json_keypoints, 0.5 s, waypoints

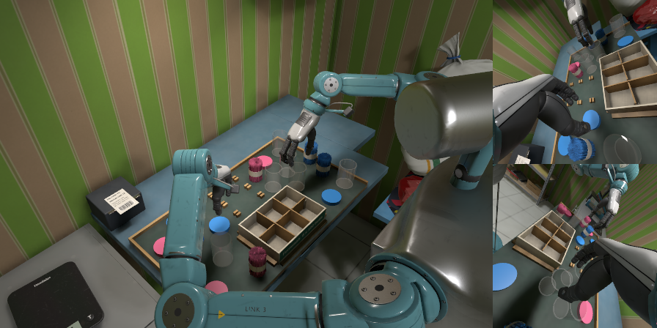R 515 -161 138, 1 0 -100, 15 99 0, 58, tips 15 10 124, 22 84 125, 4 84 125. L 543 124 150, -4 0 -100, -51 86 2, 52, tips 15 -13 125, 21 -80 125, 4 -80 125. Base. Camera 35 558 824, 53 -55 -64, -73 -68 -2
{"right": {"points": [514.5, -160.8, 257.8, 509.4, -199.6, 137.8, 520.8, -122.2, 137.7], "thumb": [15.5, 10.2, 124.2], "index": [21.7, 83.5, 125.1], "middle": [4.3, 83.6, 125.2]}, "left": {"points": [547.4, 124.2, 269.5, 524.3, 155.2, 150.3, 561.0, 93.3, 148.9], "thumb": [14.7, -13.2, 124.5], "index": [20.8, -80.0, 125.1], "middle": [3.7, -80.3, 125.2]}, "base": [0.0, 0.0, 0.000]}

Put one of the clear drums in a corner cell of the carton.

{"right": {"points": [514.0, -159.9, 255.4, 514.8, -200.2, 135.7, 515.0, -121.5, 135.2], "index": [21.6, 83.6, 125.0], "middle": [4.4, 83.7, 125.0]}, "left": {"points": [589.5, 188.5, 256.9, 563.7, 214.1, 137.0, 614.6, 162.8, 136.8], "thumb": [14.8, -13.1, 124.5], "index": [20.7, -80.1, 125.1]}, "base": [0.1, 0.2, 0.000]}
